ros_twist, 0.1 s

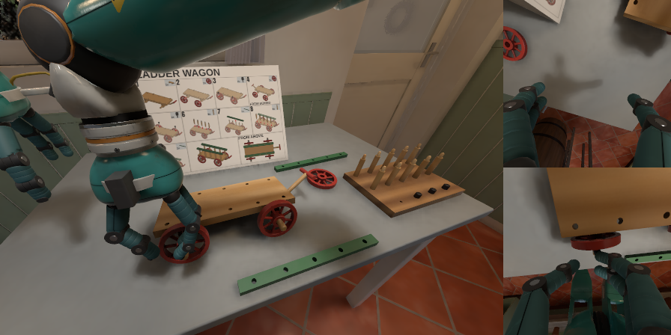R 331 110 820, -19 -5 -98, 19 -98 1, 21, tips 0 -19 146, 12 20 147, -12 18 146. L 444 326 883, 1 0 -100, -85 -53 0, 122, tips 0 70 145, 12 -69 147, -12 -69 147. Base. Head -3 36. Camera 196 -4 1050, 81 -4 -58, -5 -100 0

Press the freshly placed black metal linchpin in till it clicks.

right_twist: {linear: {x: 0.000, y: 0.000, z: 0.000}, angular: {x: 0.00, y: 0.00, z: 0.00}}
right_gripper: {position: 0.023}
right_thumb: {thumb_x: 0.000, thumb_y: 0.000, thumb_z: 0.000}
right_index: {index_x: 0.000, index_y: 0.000, index_z: 0.000}
right_middle: {middle_x: 0.000, middle_y: 0.000, middle_z: 0.000}
left_twist: {linear: {x: 0.000, y: 0.000, z: 0.000}, angular: {x: 0.00, y: 0.00, z: 0.00}}
left_gripper: {position: 0.121}
left_thumb: {thumb_x: 0.000, thumb_y: 0.000, thumb_z: 0.000}
left_index: {index_x: 0.000, index_y: 0.000, index_z: 0.000}
left_middle: {middle_x: 0.000, middle_y: 0.000, middle_z: 0.000}
cmd_vel: {linear: {x: 0.000, y: 0.000}, angular: {z: 0.00}}
head: {pan: 0.00, tilt: 0.00}
